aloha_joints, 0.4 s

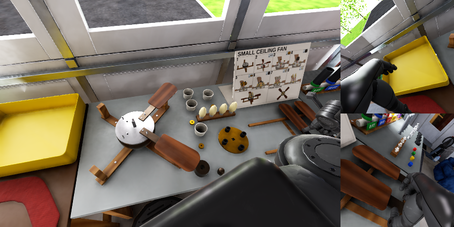R joints 69 108 -122 80 -129 37 -62, 74 -792 46, 8 -2 -100, -27 -96 0, 27, tips 16 18 107, 16 77 108, 6 44 74, -10 40 66, -21 39 59. L joints 121 77 -110 116 76 -67 42, 445 349 326, 0 0 -100, -100 0 0, 96, tips 15 12 123, 21 -106 124, 4 -106 125, -13 -107 122, -28 -104 102. Torso joints 364. Base. Head -28 52. Camera 57 -37 649, 54 -29 -79, -47 -88 0
[2.108, 1.342, -1.921, 2.027, 1.333, -1.173, 0.739, 1.00, 0.015, 0.012, 0.123, 0.021, -0.106, 0.124, 0.004, -0.106, 0.125, -0.013, -0.107, 0.122, -0.028, -0.104, 0.102, 1.202, 1.879, -2.132, 1.404, -2.257, 0.644, -1.090, 0.29, 0.016, 0.018, 0.107, 0.016, 0.077, 0.108, 0.006, 0.044, 0.074, -0.010, 0.040, 0.066, -0.021, 0.039, 0.059, 0.364, 0.000, 0.000, 0.000, -0.488, 0.909]

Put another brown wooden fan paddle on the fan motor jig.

[2.108, 1.343, -1.920, 2.029, 1.333, -1.174, 0.739, 1.00, 0.015, 0.012, 0.123, 0.021, -0.106, 0.124, 0.004, -0.106, 0.125, -0.013, -0.107, 0.122, -0.028, -0.104, 0.102, 1.201, 1.873, -2.137, 1.393, -2.257, 0.638, -1.086, 0.28, 0.016, 0.017, 0.107, 0.015, 0.077, 0.108, 0.006, 0.044, 0.074, -0.010, 0.040, 0.066, -0.021, 0.039, 0.059, 0.364, 0.000, 0.000, 0.000, -0.486, 0.907]
